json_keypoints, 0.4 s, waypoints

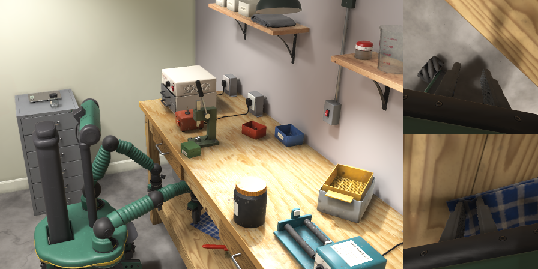R 639 17 285, 0 0 -100, 88 48 0, 21. L 429 140 357, -1 0 -100, 47 -88 -1, 37. Base. Camera -171 -2192 1964, 32 85 -42, 93 -36 0
{"right": {"points": [639.1, 17.3, 405.2, 620.6, 7.4, 285.3, 656.5, 26.9, 285.1]}, "left": {"points": [429.6, 140.2, 476.6, 442.3, 115.3, 356.4, 415.3, 165.6, 356.7]}, "base": [0.0, 0.0, 0.000]}

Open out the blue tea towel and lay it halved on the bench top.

{"right": {"points": [641.3, 17.6, 403.5, 629.9, 12.2, 283.5, 652.2, 24.4, 283.5]}, "left": {"points": [429.7, 140.1, 476.4, 442.4, 115.3, 356.2, 415.4, 165.6, 356.6]}, "base": [0.0, 0.2, 0.000]}
